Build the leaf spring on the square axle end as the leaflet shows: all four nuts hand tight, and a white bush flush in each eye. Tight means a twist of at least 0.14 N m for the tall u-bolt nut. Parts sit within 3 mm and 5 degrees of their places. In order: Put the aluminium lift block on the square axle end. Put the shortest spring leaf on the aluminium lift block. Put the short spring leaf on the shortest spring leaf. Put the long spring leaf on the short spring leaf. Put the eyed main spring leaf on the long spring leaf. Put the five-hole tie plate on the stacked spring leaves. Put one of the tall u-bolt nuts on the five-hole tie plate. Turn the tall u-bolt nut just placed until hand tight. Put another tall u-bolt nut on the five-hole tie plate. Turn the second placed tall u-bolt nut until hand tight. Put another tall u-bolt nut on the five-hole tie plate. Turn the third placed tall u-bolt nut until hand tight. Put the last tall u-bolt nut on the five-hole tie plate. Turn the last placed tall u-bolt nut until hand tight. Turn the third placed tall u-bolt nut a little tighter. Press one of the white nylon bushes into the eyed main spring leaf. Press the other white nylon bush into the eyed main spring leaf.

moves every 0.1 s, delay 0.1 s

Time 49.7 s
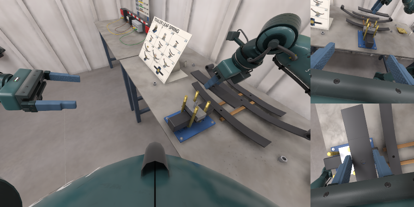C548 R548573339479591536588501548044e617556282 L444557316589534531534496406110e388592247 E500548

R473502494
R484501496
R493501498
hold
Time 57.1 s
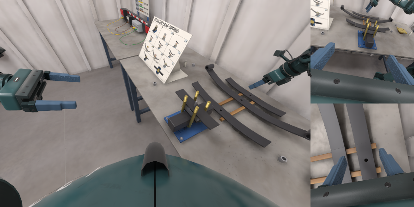C548 R628601374478590538587501549068e618556280 L444557316589534531534496406110e388592247 E500548

hold
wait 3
R499500501
hold
hold
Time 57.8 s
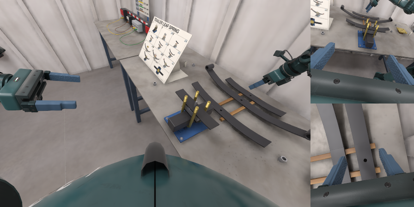C548 R628602374479590538587500549068e618556281 L444557316589534531534496406110e388592247 E500548

hold
R500506499
R501513498
R502521497
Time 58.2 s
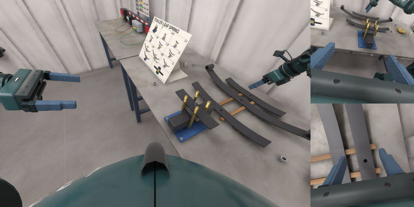C548 R628602374478590538587500549068e618557281 L444557316589534531534496406110e388592247 E500548

R501526497500500499500
R501526498
R500521499
R500514500
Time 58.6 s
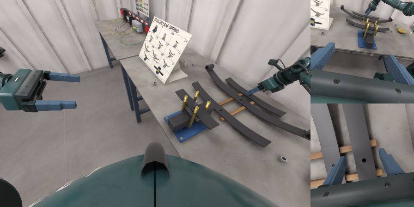C548 R628613373479590538587500549068e617560280 L444557316589534531534496406110e388592247 E500548

R501509500
R500504500
hold
R500500500
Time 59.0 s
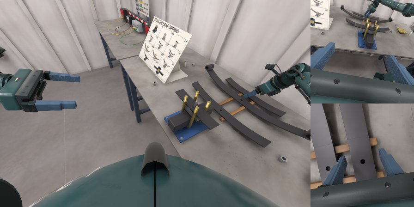C548 R628617373479590538587500549068e616562280 L444557316589534531534496406110e388592247 E500548

hold
R500500500500500500460
R500500500500500500460
R500500500500500500460
R500500500500500500460
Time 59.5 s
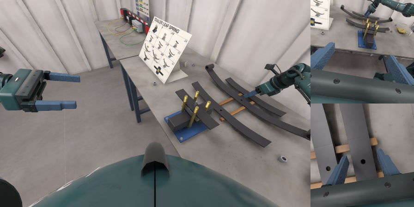C548 R628617373479590538587500549055e616562280 L444557316589534531534496406110e388592247 E500548

R500500500500500500460
R500500500500500500490
R500499500500500500490
R500495500500500500490
R499490500
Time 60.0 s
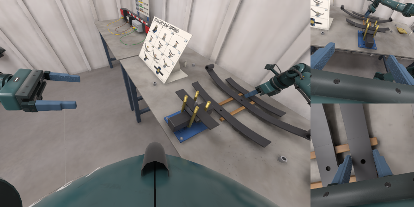C548 R628617373479590538587500549044e616562280 L444557316589534531534496406110e388592247 E500548

R496479499
R491470497
R481465493
R470467490
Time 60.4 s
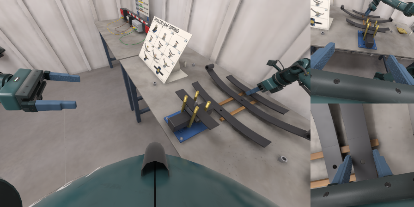C548 R626610372479590538588500548044e618560278 L444557316589534530534496406110e388592247 E500548

R461471486499499501500
R455476483
R452477482
R451477481
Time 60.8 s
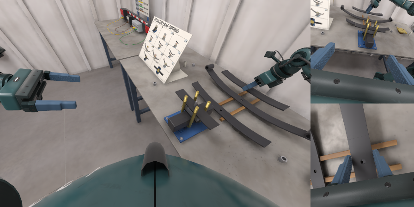C548 R611599366479591537587501548044e624557270 L444557316589534530534496406110e388592247 E500548

R451477480
R452477480
R453476480
R453475480500500500500
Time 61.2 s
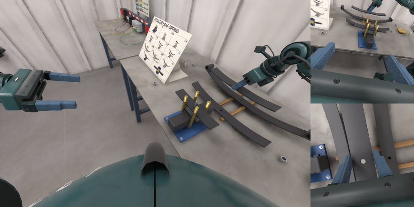C548 R590590357479591537587501548044e626555267 L444557316589534530534496406110e388592247 E500548

R452476480
R452476480
R452478479
R452480478501500501500
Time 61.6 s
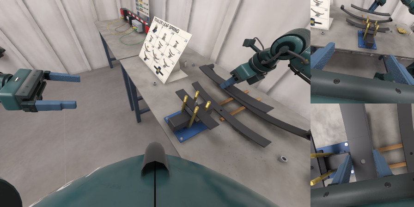C548 R570581348480591537588500548044e624555270 L444557316589534530534496406110e388592247 E500548

R451485477
R451490477501499501500
R455495479
R462499482
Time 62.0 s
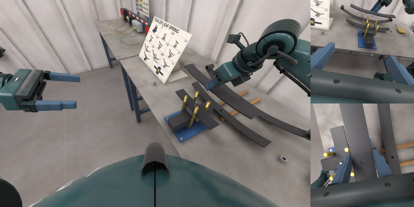C548 R550575338479590538588500548044e619556279 L444557316589534531534496406110e388592247 E500548

R474500487
R484500491
R493499496
hold
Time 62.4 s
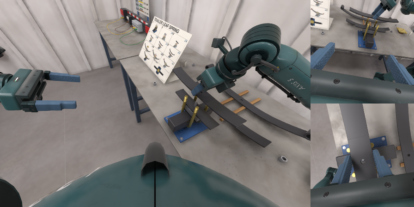C548 R538575332479590538588500548044e613558286 L444557316589534531534496406110e388592247 E500548

R500498499
hold
hold
R500501500
R500504500
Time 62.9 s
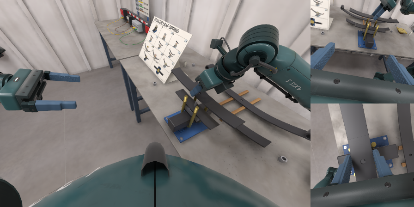C548 R537575332479590538587500548044e613558286 L444557316589534531534496406110e388592247 E500548

R500507500
R500508499
R500506499
R500503499
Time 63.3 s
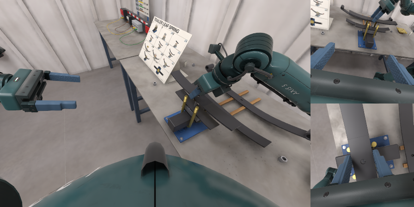C548 R537579332479590538587500548044e613560285 L444557316589534531534496406110e388592247 E500548

hold
hold
R500498500
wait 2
R500500499
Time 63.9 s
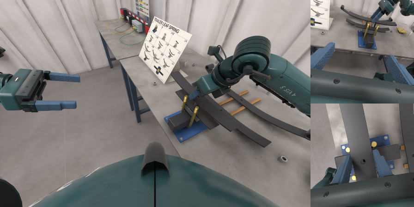C548 R537580332479590538587500548044e613560284 L444557316589534531534496406110e388592247 E500548

R501503499
R501506499
R501507499
R500509499
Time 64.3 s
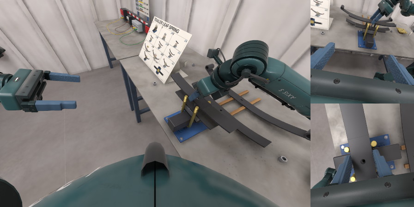C548 R537583332478590538587501548044e614561283 L444557316589534531534496406110e388592247 E500548

R500510499
R500511500
R500511499500500499500
R500510499
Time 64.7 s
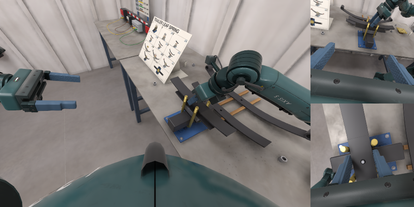C548 R537588332478590538587501548044e614563282 L444557316589534531534496406110e388592247 E500548

R500509499
R501507500
R501504500
hold
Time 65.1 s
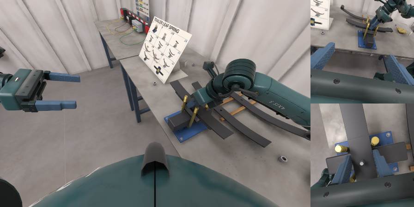C548 R537592332479590538587500549044e615565280 L444557316589534531534496406110e388592247 E500548

R500500499
hold
hold
R500498500
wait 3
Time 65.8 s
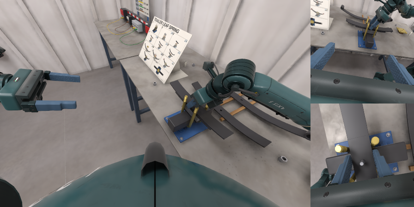C548 R537592332479590538587500548044e614565280 L444557316589534531534496406110e388592247 E500548

R500498499
hold
hold
hold
R500500500500500500512
R500501500
R500502501
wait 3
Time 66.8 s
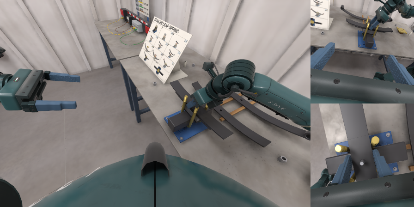C548 R537592332479590538587500548044e615565280 L444557316589534531534497406110e388592247 E500548

hold
R500500499
hold
hold
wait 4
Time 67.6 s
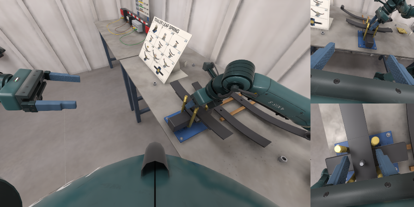C548 R537593332479590538587500548056e615565280 L444557316589534531534496406110e388592247 E500548

hold
R501500499
hold
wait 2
R500497500
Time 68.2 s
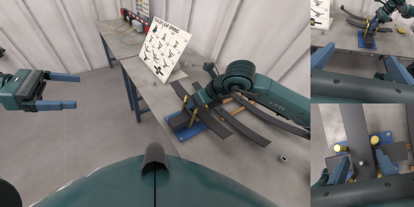C548 R537593332479590538587500548056e615565280 L444557316589534531534496406110e388592247 E500548

R500494500
R499488500
R499483500
R500478500
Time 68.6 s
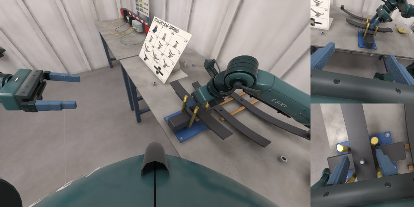C548 R537589332479590538587500548056e615564281 L444557316589534531534496406110e388592247 E500548

R500476500
R500475500500500501500
R502476501500500501512
R507481503500500501500
